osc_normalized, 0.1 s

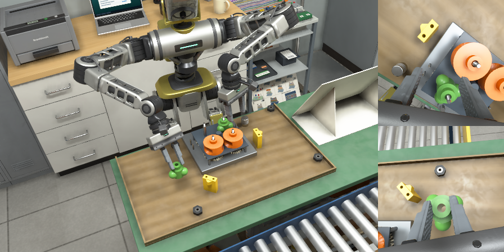R 600 -189 147, 56 17 -81, 29 -96 0, 27. L 440 84 156, 13 7 -99, 49 -87 0, 59. Base. Camera 1457 -288 1065, -74 14 -66, 26 96 -9

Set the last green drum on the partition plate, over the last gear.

[-0.117, 0.102, 0.053, 0.002, -0.009, 0.018, 0.70, 0.040, 0.068, -0.038, -0.020, 0.024, 0.266, -0.08, 0.000, 0.000, 0.000]
